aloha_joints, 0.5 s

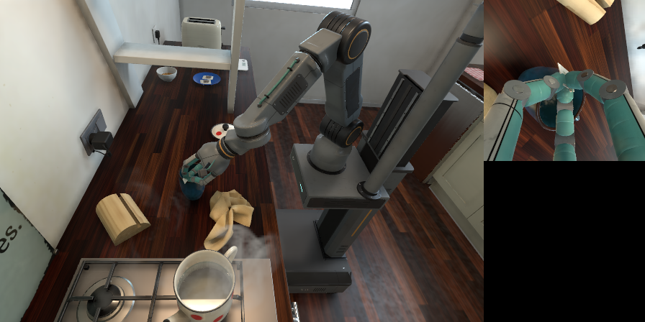R joints -34 24 109 -71 32 133, 595 243 1044, 65 -5 -76, 43 -80 42, 0, tips 0 -5 146, 7 4 146, -4 3 147. Torso joints 511. Camera 508 759 1604, -9 -72 -69, -100 4 9
[-0.600, 0.419, 1.894, -1.236, 0.551, 2.324, 0.00, 0.000, -0.005, 0.146, 0.007, 0.004, 0.146, -0.004, 0.003, 0.147, 0.511]

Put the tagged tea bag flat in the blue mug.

[-0.608, 0.437, 1.883, -1.247, 0.552, 2.341, 0.30, 0.000, 0.023, 0.126, -0.027, -0.016, 0.114, 0.029, -0.017, 0.112, 0.511]
